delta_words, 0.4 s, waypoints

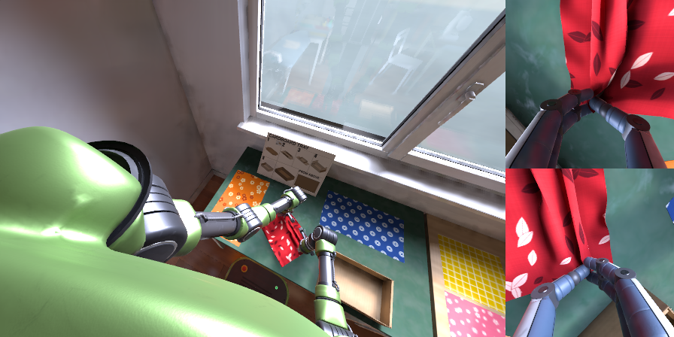R 286 985 162, 21 97 11, 90 -24 36, 0, tips 0 -9 144, 12 0 146, -12 1 146. L 196 986 347, 21 97 10, -90 23 -36, 0, tips 0 8 143, 12 -3 146, -12 -1 145. Base. Camera 1010, 0 83 56, 100 0 0

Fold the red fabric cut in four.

R right 1 down 2 near 2 tipnear 1t500529482i500478486m500478487 L left 2 down 3 tipaway 0t500475485i500523486m500520488 B500500500
